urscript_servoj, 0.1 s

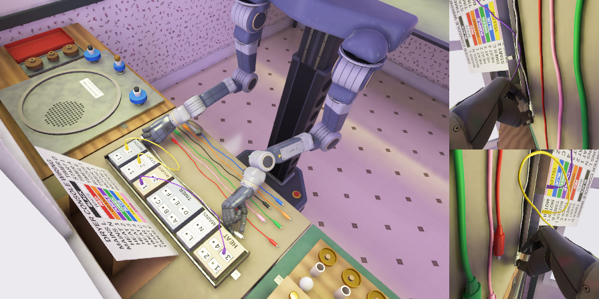R joints 5 -1 -8 94 -37 -37 -23, 530 -284 23, 38 -72 -57, 89 45 3, 8, tips 15 31 125, 15 64 125, 6 44 74, -10 40 66, -21 39 59. L joints 8 0 -22 92 -43 -40 -16, 539 224 23, 43 69 -57, -86 51 -4, 8, tips 15 -31 125, 15 -63 126, 7 -44 75, -10 -40 66, -21 -39 59. Torso joints 575. Base. Camera 883 437 920, -47 -41 -78, -71 70 7
servoj([0.0789, -0.0233, -0.1402, 1.6433, -0.6534, -0.6407, -0.4074]) # right
rq_move(234) # right
set_thumb([0.015, 0.031, 0.125]) # right
set_index([0.015, 0.064, 0.125]) # right
set_middle([0.006, 0.044, 0.074]) # right
set_ring([-0.010, 0.040, 0.066]) # right
set_little([-0.021, 0.039, 0.059]) # right
servoj([0.1462, 0.0085, -0.3809, 1.6132, -0.7507, -0.7053, -0.2782]) # left
rq_move(234) # left
set_thumb([0.015, -0.031, 0.125]) # left
set_index([0.015, -0.063, 0.126]) # left
set_middle([0.007, -0.044, 0.075]) # left
set_ring([-0.010, -0.040, 0.066]) # left
set_little([-0.021, -0.039, 0.059]) # left
set_torso([0.575])
set_base([0.000, 0.000, 0.0000])

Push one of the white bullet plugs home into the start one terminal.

servoj([0.0787, -0.0266, -0.1407, 1.6173, -0.6797, -0.6181, -0.3754]) # right
rq_move(235) # right
set_index([0.015, 0.064, 0.126]) # right
set_middle([0.006, 0.043, 0.074]) # right
servoj([0.1466, 0.0047, -0.3787, 1.5879, -0.7731, -0.6825, -0.2504]) # left
set_little([-0.021, -0.040, 0.059]) # left
set_base([0.000, 0.000, -0.0001])
